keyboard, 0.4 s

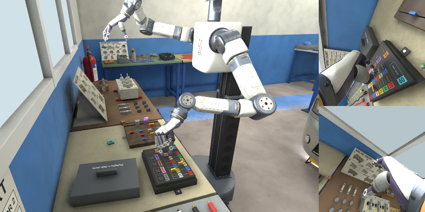R -241 91 1171, 0 100 0, -98 0 -19, 96, tips 15 -12 123, 21 106 124, 4 106 125, -13 107 122, -28 104 102. L 26 484 657, 10 88 -46, 96 5 29, 4, tips 15 -34 124, 15 -62 125, 7 -45 63, -10 -43 56, -22 -41 51. Base. Camera 1352, 0 39 92, 100 0 0

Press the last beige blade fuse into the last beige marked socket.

L> d3 f8 k1 e1 j1 x4
